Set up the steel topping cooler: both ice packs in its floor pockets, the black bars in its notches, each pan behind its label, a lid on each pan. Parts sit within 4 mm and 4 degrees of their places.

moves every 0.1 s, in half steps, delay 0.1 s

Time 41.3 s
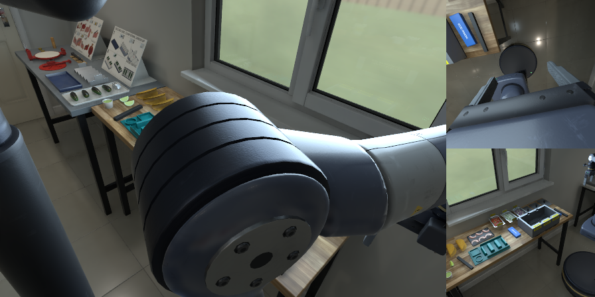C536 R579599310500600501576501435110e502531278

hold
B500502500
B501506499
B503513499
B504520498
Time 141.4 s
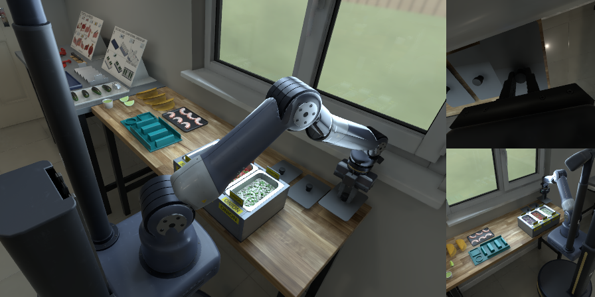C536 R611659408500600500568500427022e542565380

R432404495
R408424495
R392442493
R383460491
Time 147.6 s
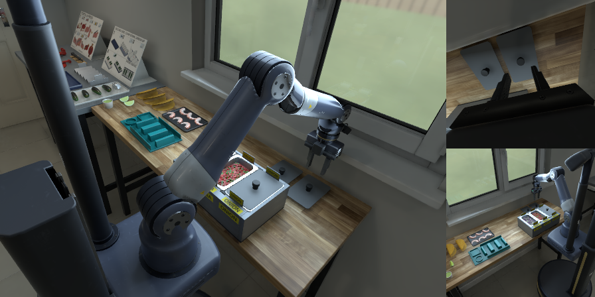C536 R590651430499600500568500427046e527555389

hold
hold
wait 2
R495498497
hold
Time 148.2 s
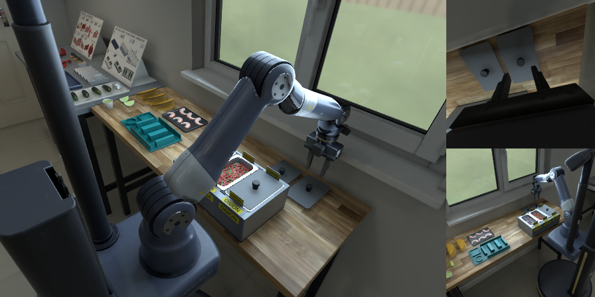C536 R590651430500600500568500427046e527555389

hold
hold
R498518498500502500496
R497542496
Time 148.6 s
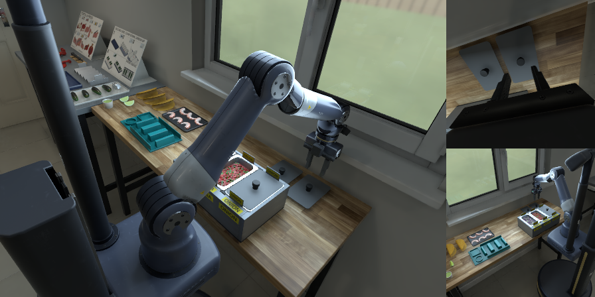C536 R589652430500600500568500427046e527555389

R495562497
R495570497
R496564499
R498550498
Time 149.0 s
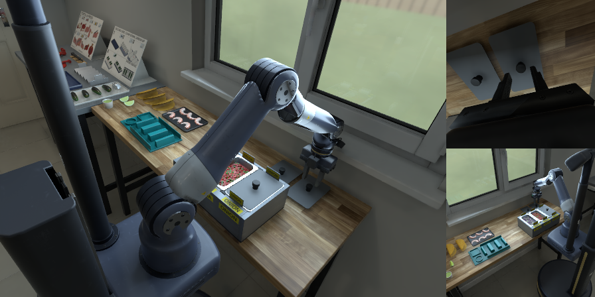C536 R589666430499600500568500426042e531559391

R498536498
R498526498
R500512498
R500504498
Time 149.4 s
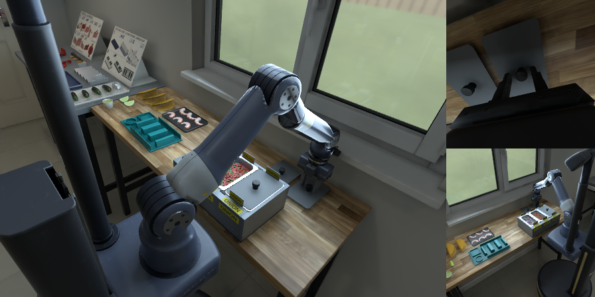C536 R589673430500600500568500426042e533563393

hold
R498498498500500498460
R498498498500500498460
R500498498500500500464
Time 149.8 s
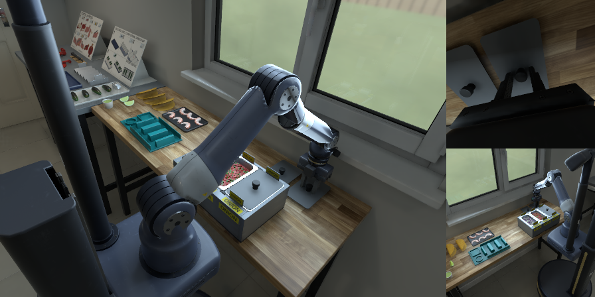C536 R589674430500600500568499426032e534563393

R500498498
hold
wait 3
R500472498
R500440498
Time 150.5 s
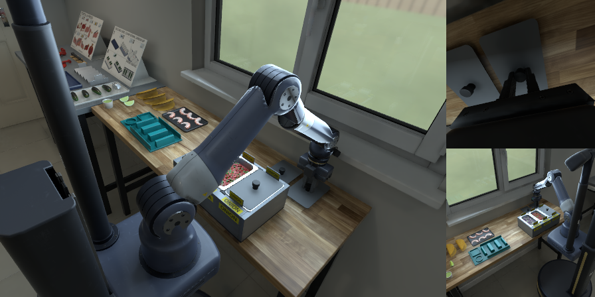C536 R589674430500600500568500426022e534563393

R498406498
R494386499
R479380497
R457386497
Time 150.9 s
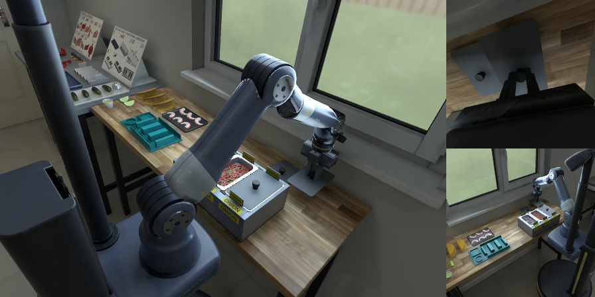C536 R588656430500600500568500426022e527555389

R426408494
R401432492
R385452490
R377472490
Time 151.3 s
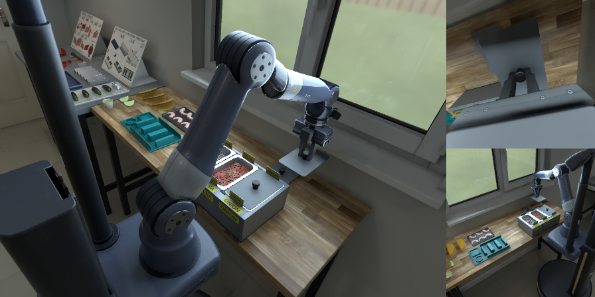C536 R574635428500600500568500426022e512543382

R377484490
R374488488
R375492490
R375498490
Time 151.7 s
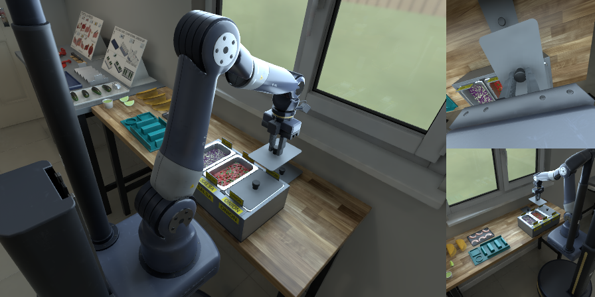C536 R547630426501600500568499426022e493534373

R379506489
R387514490
R420524493
R457530497502500502500
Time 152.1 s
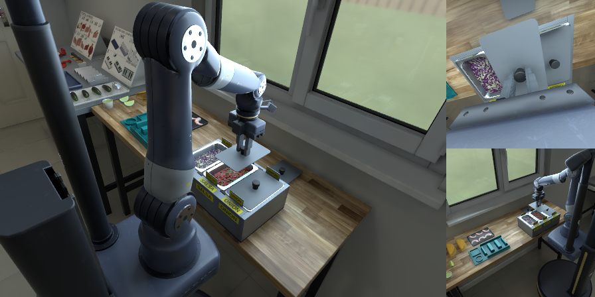C536 R520632423501600499568499426022e480531363

R482522499
hold
hold
hold
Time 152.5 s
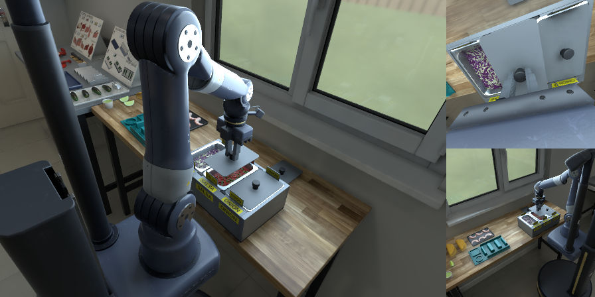C536 R515636423500600500568500426022e479531363

hold
hold
R502500500
hold
R502500500
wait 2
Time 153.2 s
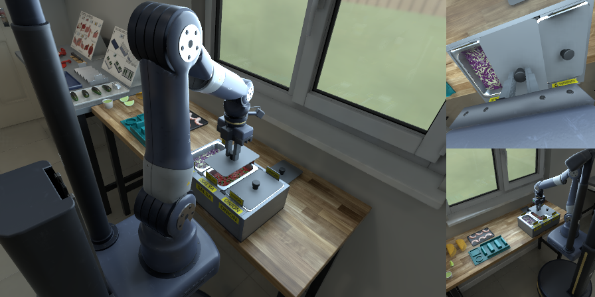C536 R515636423500600500568500426022e479531363

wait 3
R499512496
R497524492498498500500
R497530492
R499528496500500500500
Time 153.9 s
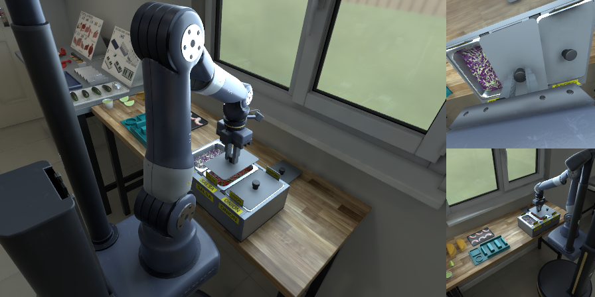C536 R514640422500600499568500427022e480531364

R500526498
R500526500
R500526500
R500522498
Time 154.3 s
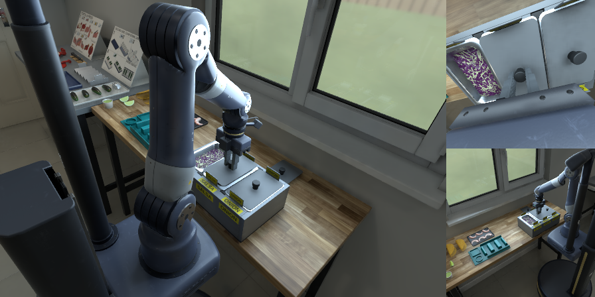C536 R514646422500600499568500427022e482531368

R500512498
hold
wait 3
R502502498500500500516
hold
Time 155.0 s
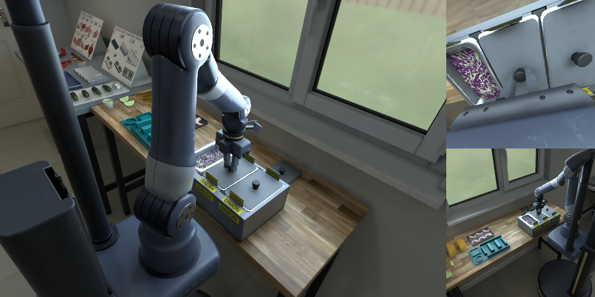C536 R514648422500600499568500427022e483532370

R500502500
R500500500
hold
hold
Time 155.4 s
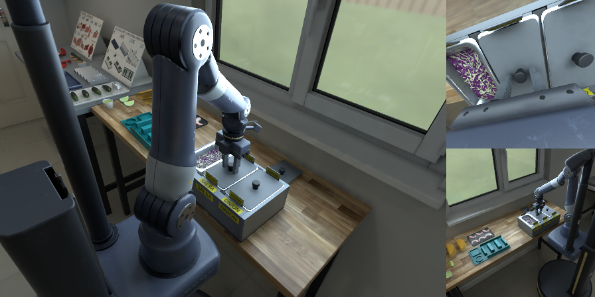C536 R514649422500600499568500427038e484532370

R500474498
R506448501500500500508
R537444516
R571456535
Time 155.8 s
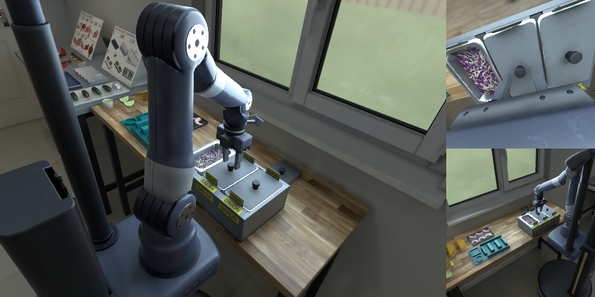C536 R516641423500600500568500427046e482531367

R593480548
R602498552
R606506554
R606510554
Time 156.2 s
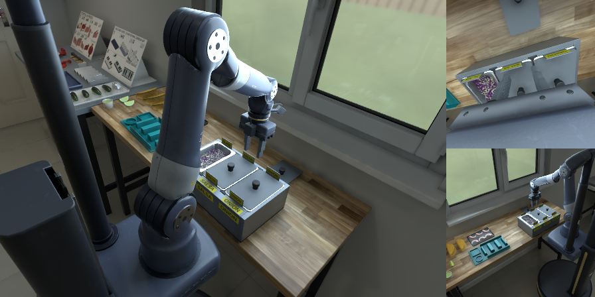C536 R536637434499600499568500427046e491534376

R606512554
R600516553502500498500
R591532546
R575550538
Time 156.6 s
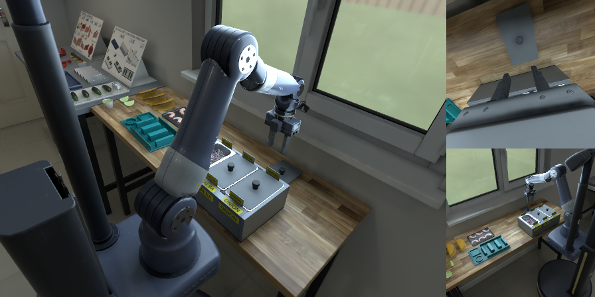C536 R558641446499600499568500427046e506543389

R546552523
R518544509
R502524502
hold
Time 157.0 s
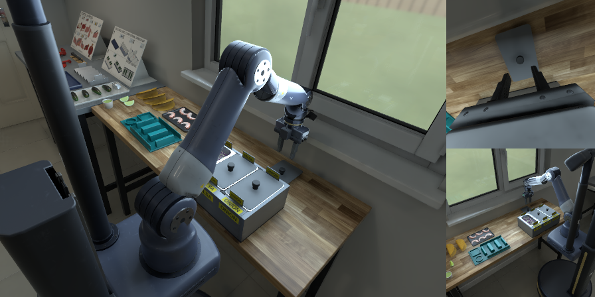C536 R567651451500600499568500427046e516552397

hold
R500500498
hold
hold
hold
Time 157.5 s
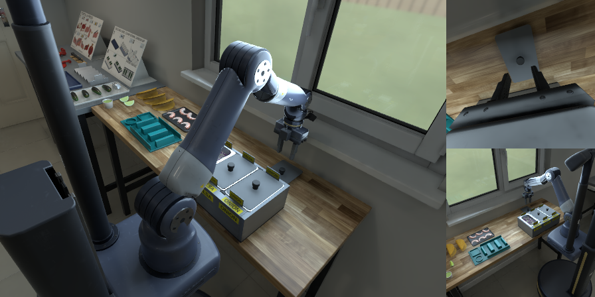C536 R567652451500600500568500427046e516552398

hold
hold
hold
R497496496
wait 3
R500520498500500500496
R500544500
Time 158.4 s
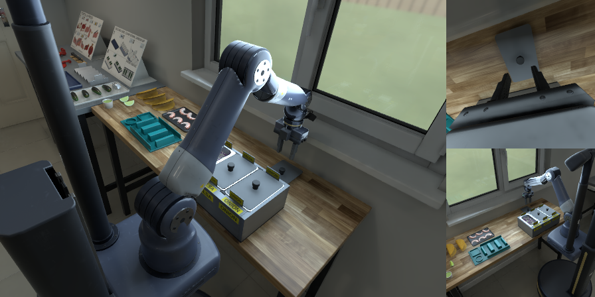C536 R567651451500600500568500427046e516552397

R500562500
R500568500
R500564500
R500552498
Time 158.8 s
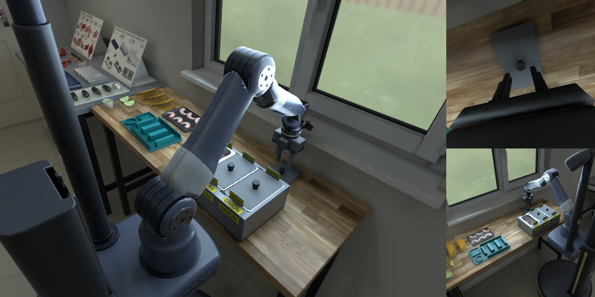C536 R567664451500600500568500427042e520557401

R500536498
R500526498
R500512498
hold
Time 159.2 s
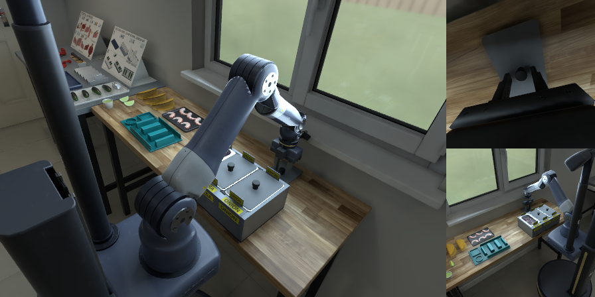C536 R567673451500600500568500427042e522561404

hold
R500498498500500500460
R500498498500500500460
R500498498500500500463
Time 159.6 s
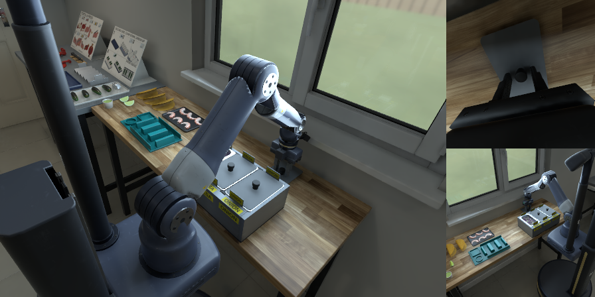C536 R567674451500600500568500427037e523562404

hold
hold
hold
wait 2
R495482495
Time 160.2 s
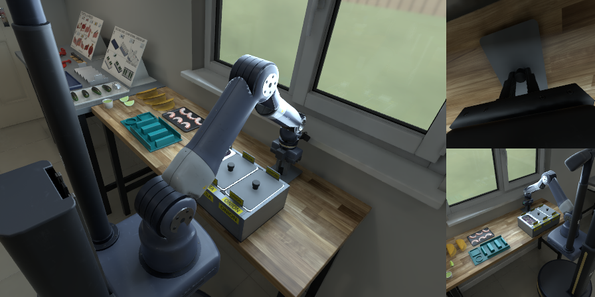C536 R568674451500600499568500427022e523562404

R491464491
R491444491
R495430495
R497408496
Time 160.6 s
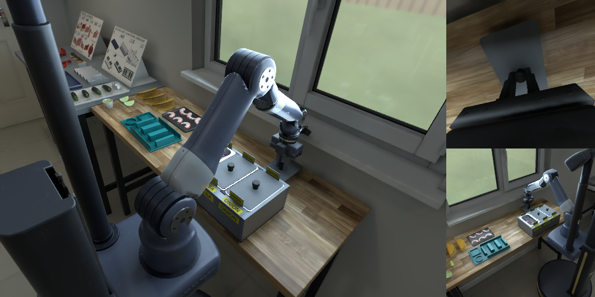C536 R566665450500600500568500427022e520557402

R495392497
R483386497
R463398496
R430424493
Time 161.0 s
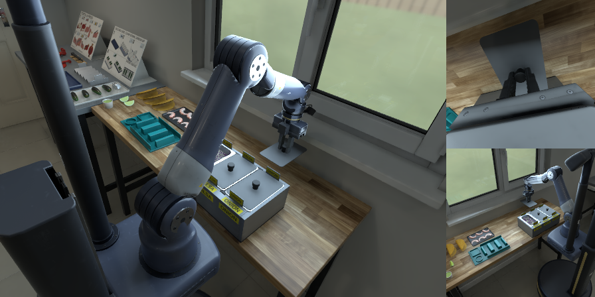C536 R563642450500600500568500427022e513549395

R403458489
R389482490
R383492489
R385496488
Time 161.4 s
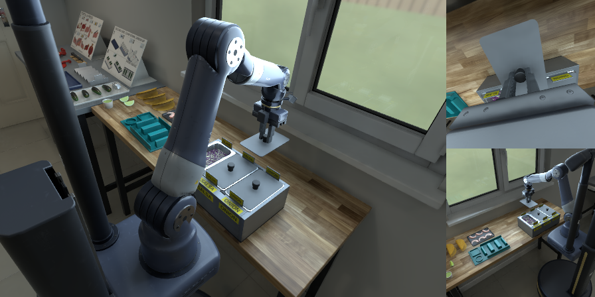C536 R542634448501600500568499427022e499540387

R385496488
R385498488
R383498489
R389502490
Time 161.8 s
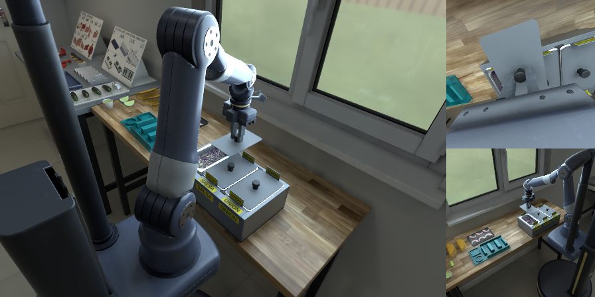C536 R516633445501600499568499427022e487534379

R399506490
R426514494502500502500
R455518495
R481512497
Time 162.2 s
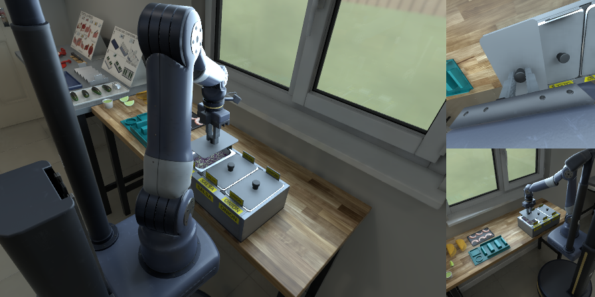C536 R497636443500600500568500427022e480532374

hold
hold
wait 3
R502500500
hold
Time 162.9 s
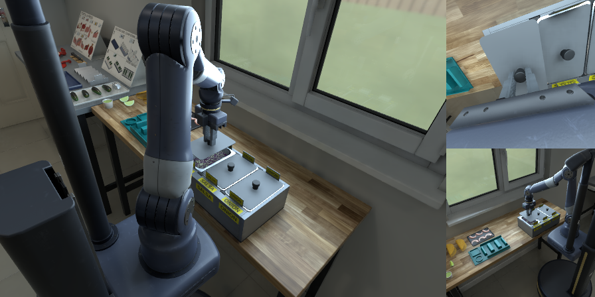C536 R496637443500600500568500427022e479532374

hold
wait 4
R499510496
R499522494
R499526494
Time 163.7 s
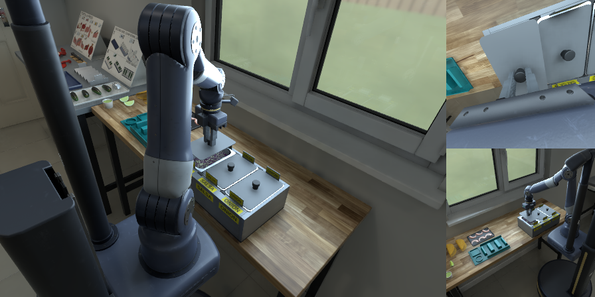C536 R496638443500600500568500427022e479533375

R499526496
R500526498
R502526498
R502524498
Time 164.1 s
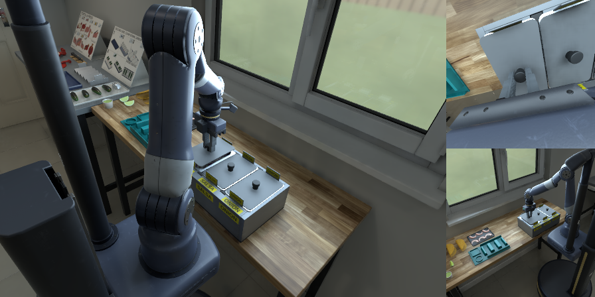C536 R495644443500600500568500427022e480533378

R500522498
R500512498
hold
hold
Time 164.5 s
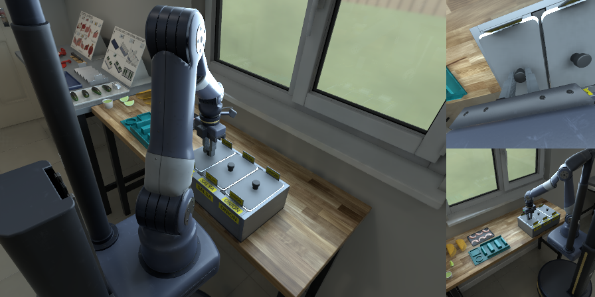C536 R495648443500600500568500427022e481534381

hold
hold
R500504498498500500516
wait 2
R502500498
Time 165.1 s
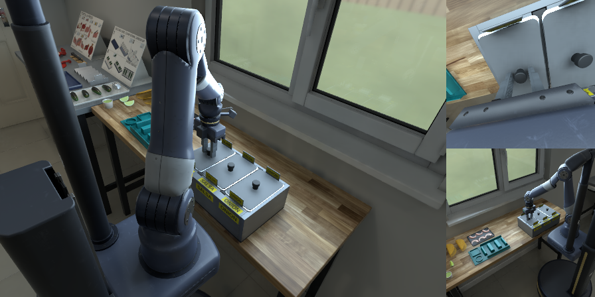C536 R495649443500600499568499427038e481534382

hold
hold
hold
R500470500
R500438498
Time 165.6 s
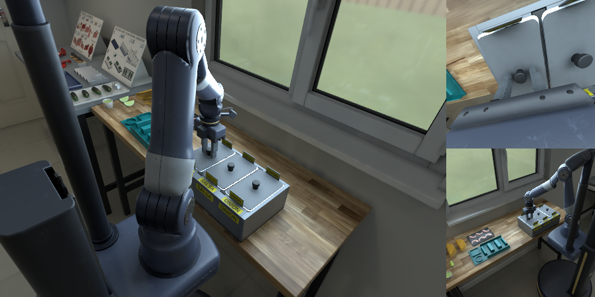C536 R495648443500600499568499427038e481534382

R498412488
R496400474500502500540
R491402455500502500540
R486416441500500500540
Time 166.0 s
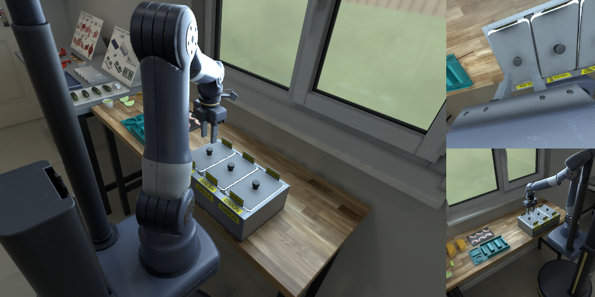C536 R495628439500600500568500426043e478531369

R487436445500500500532
R491460459
R496480476
hold
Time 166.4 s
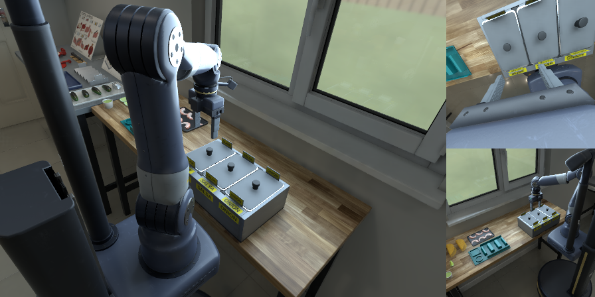C536 R492616429500600500568500426079e474530352

hold
hold
hold
hold
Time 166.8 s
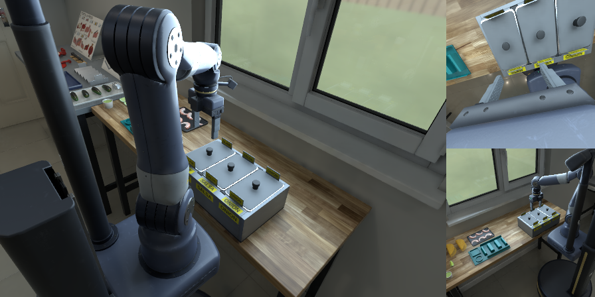C536 R492616428500600500568500426080e473530351

hold
hold
hold
hold
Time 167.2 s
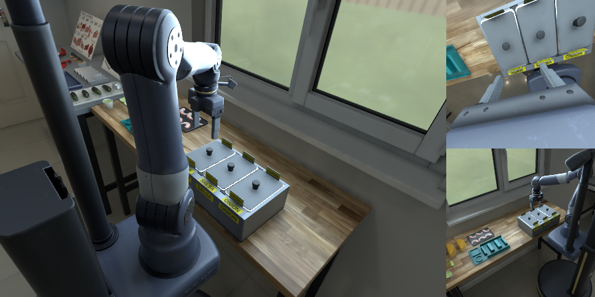C536 R492616428500600500568500426080e474530351

hold
hold
hold
hold
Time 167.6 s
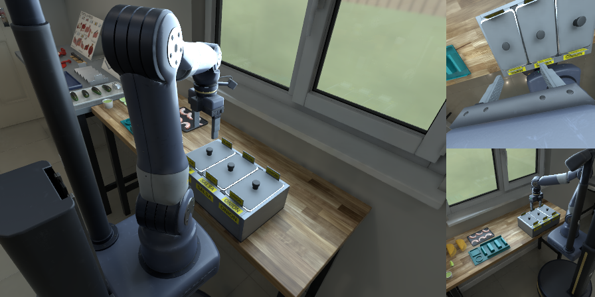C536 R492616428500600500568500426080e473530351

done
